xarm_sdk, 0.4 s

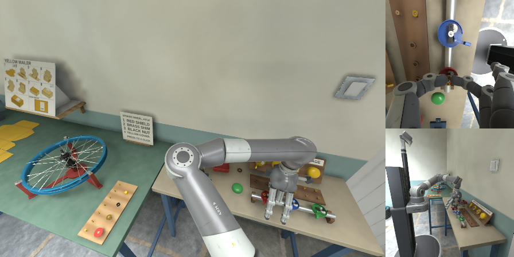R 447 -94 76, -5 1 -100, -100 6 5, 4, tips 0 -17 158, 30 100 174, 0 11 160, -30 101 173. Base. Camera 24 175 735, 76 17 -62, 22 -98 0
arm.set_servo_cartesian([447.4, -93.6, 76.1, 177.4, 0.2, -93.5])
arm.set_gripper_position(23)
arm.move_thumb(0.0, -16.5, 157.9)
arm.move_index(30.3, 100.4, 174.0)
arm.move_middle(0.0, 10.9, 160.1)
arm.move_ring(-30.3, 100.9, 173.2)
base.move(0.0, 0.0, 0.0)

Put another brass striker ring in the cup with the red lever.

arm.set_servo_cartesian([447.8, -92.9, 67.7, 177.4, 0.1, -93.5])
arm.set_gripper_position(0)
arm.move_thumb(0.0, -14.0, 156.4)
arm.move_index(30.3, 100.3, 174.1)
arm.move_middle(0.0, 6.4, 157.6)
arm.move_ring(-30.3, 101.0, 173.4)
